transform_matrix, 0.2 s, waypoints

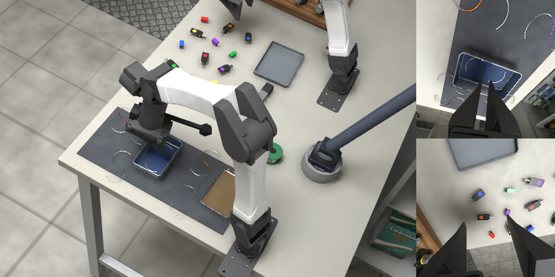R 398 -296 117, -2 2 -100, 2 100 2, 75. L 364 210 57, 12 3 -99, -20 98 0, 14. Camera -4 918 1231, 20 -55 -81, -87 -48 12
right matrix: -1.000 0.021 -0.023 0.398 0.021 1.000 0.022 -0.296 0.024 0.022 -0.999 0.117; gripper: 0.075
left matrix: -0.972 -0.203 0.117 0.364 -0.201 0.979 0.029 0.210 -0.120 0.004 -0.993 0.057; gripper: 0.014

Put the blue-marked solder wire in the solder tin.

left matrix: -0.971 -0.203 0.124 0.365 -0.202 0.979 0.027 0.209 -0.127 0.001 -0.992 0.092; gripper: 0.040
